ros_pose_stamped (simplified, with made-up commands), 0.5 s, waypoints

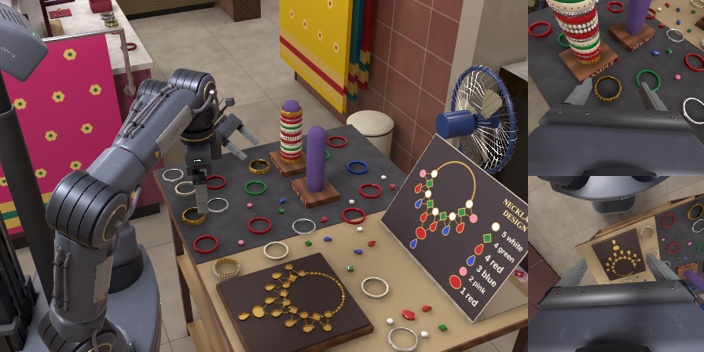R 309 10 402, 0 0 -100, 0 100 0, 110. L 452 653 84, 69 -39 -61, -49 -87 0, 87. Base. Camera 340 -945 1093, 8 82 -57, 99 -12 -2
right_pose: {position: {x: 0.3086, y: 0.0104, z: 0.4024}, orientation: {x: 0.000, y: -1.000, z: 0.000, w: 0.001}}
right_gripper: {position: 0.1100}
left_pose: {position: {x: 0.4522, y: 0.6535, z: 0.0837}, orientation: {x: 0.869, y: -0.225, z: 0.426, w: 0.112}}
left_gripper: {position: 0.0870}
base: {forward: 0.0000, left: 0.0000, turn_left: 0.000}

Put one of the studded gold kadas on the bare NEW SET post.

right_pose: {position: {x: 0.3085, y: 0.0105, z: 0.4023}, orientation: {x: 0.000, y: -1.000, z: 0.001, w: 0.001}}
left_pose: {position: {x: 0.4625, y: 0.6577, z: 0.0631}, orientation: {x: 0.873, y: -0.185, z: 0.441, w: 0.097}}
base: {forward: 0.0000, left: -0.0001, turn_left: 0.000}
